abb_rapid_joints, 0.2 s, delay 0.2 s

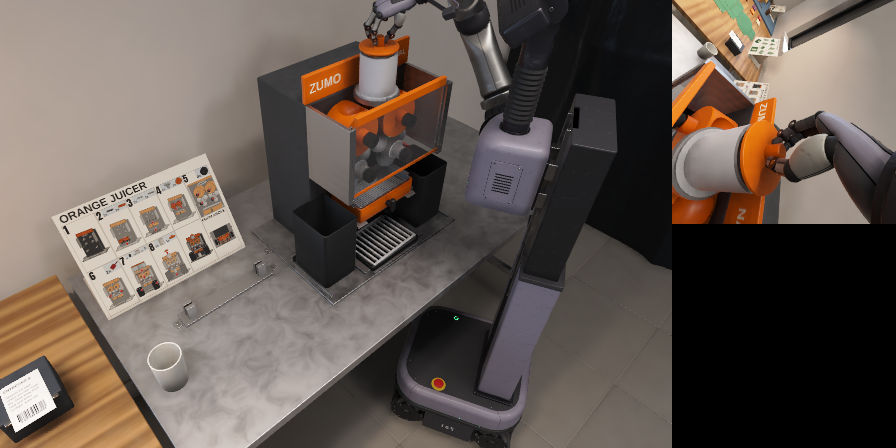R joints 144 24 105 85 101 95 -153, 382 24 1338, 31 -15 -94, 78 61 15, 14, tips 12 25 104, 20 51 105, 4 52 105, -9 37 46. Torso joints 725. Base. Camera 66 1075 1775, 28 -68 -68, -93 -37 0
MoveAbsJ [143.6,24.2,105.1,85.0,100.9,95.4,-153.1], vmax, fine, tool0;
g_MoveTo 13.9;
Set_thumb [12.4,24.6,104.0];
Set_index [20.2,50.6,105.0];
Set_middle [4.5,51.7,104.8];
Set_ring [-8.6,36.9,46.4];
Set_torso [724.8];
Set_base [0.0,0.0,0.0];

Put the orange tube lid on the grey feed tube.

MoveAbsJ [142.8,25.4,104.9,87.8,100.7,94.6,-151.7], vmax, fine, tool0;
g_MoveTo 0.4;
Set_thumb [14.4,45.0,96.2];
Set_index [18.2,40.5,101.2];
Set_middle [4.4,42.9,101.1];
Set_ring [-8.6,36.9,46.3];
